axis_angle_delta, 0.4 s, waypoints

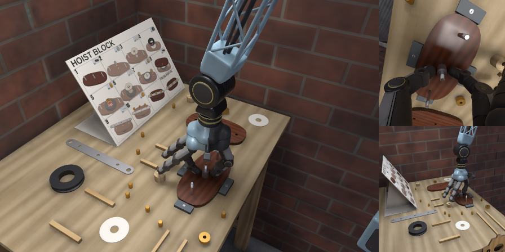R 571 185 38, 1 0 -100, 78 63 0, 26, tips 0 -26 176, 30 122 159, 0 24 179, -30 122 159. Camera 160 645 688, 56 -54 -63, -68 -73 2

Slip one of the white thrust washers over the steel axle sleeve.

position: 0.0 0.1 1.8; gripper: 3.9; thumb: 0.0 -0.8 0.0; index: 0.0 0.3 -0.3; middle: 0.0 0.8 0.0; ring: 0.0 0.3 -0.3
